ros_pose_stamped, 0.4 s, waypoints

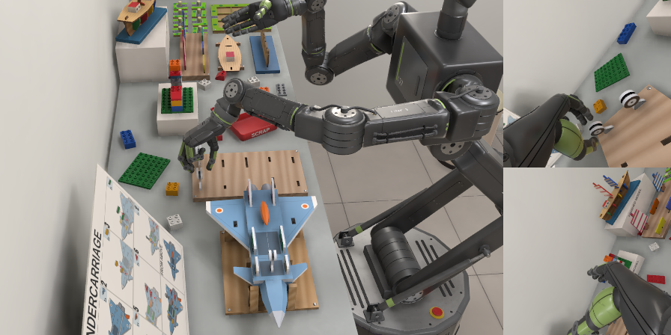R 507 -233 344, 73 68 2, 63 -66 -40, 96, tips 15 -12 123, 21 106 124, 4 106 125, -13 107 122, -28 104 102. L 659 56 87, 3 28 -96, -100 8 -1, 30, tips 15 -25 124, 24 -69 126, 6 -69 126, -10 -41 66, -21 -39 60. Base. Camera 743 1230 1081, -14 -75 -65, -99 17 2
right_pose: {position: {x: 0.5070, y: -0.2334, z: 0.3438}, orientation: {x: -0.689, y: -0.117, z: -0.597, w: 0.395}}
right_gripper: {position: 0.0960}
right_thumb: {thumb_x: 0.0149, thumb_y: -0.0120, thumb_z: 0.1231}
right_index: {index_x: 0.0211, index_y: 0.1056, index_z: 0.1242}
right_middle: {middle_x: 0.0039, middle_y: 0.1063, middle_z: 0.1253}
right_ring: {ring_x: -0.0126, ring_y: 0.1067, ring_z: 0.1216}
right_little: {little_x: -0.0281, little_y: 0.1044, little_z: 0.1022}
left_pose: {position: {x: 0.6591, y: 0.0561, z: 0.0868}, orientation: {x: -0.673, y: 0.726, z: 0.094, w: 0.107}}
left_gripper: {position: 0.0296}
left_thumb: {thumb_x: 0.0151, thumb_y: -0.0246, thumb_z: 0.1242}
left_index: {index_x: 0.0241, index_y: -0.0691, index_z: 0.1255}
left_middle: {middle_x: 0.0059, middle_y: -0.0693, middle_z: 0.1255}
left_ring: {ring_x: -0.0096, ring_y: -0.0406, ring_z: 0.0657}
left_little: {little_x: -0.0213, little_y: -0.0395, little_z: 0.0597}
base: {forward: 0.0000, left: 0.0000, turn_left: 0.000}

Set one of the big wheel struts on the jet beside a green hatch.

right_pose: {position: {x: 0.5069, y: -0.2326, z: 0.3440}, orientation: {x: -0.688, y: -0.118, z: -0.597, w: 0.395}}
left_pose: {position: {x: 0.6590, y: 0.0571, z: 0.0741}, orientation: {x: -0.673, y: 0.726, z: 0.092, w: 0.108}}
left_thumb: {thumb_x: 0.0146, thumb_y: -0.0245, thumb_z: 0.1246}
left_index: {index_x: 0.0243, index_y: -0.0697, index_z: 0.1259}
left_ring: {ring_x: -0.0097, ring_y: -0.0407, ring_z: 0.0649}
left_little: {little_x: -0.0211, little_y: -0.0395, little_z: 0.0598}
base: {forward: 0.0000, left: -0.0002, turn_left: 0.000}
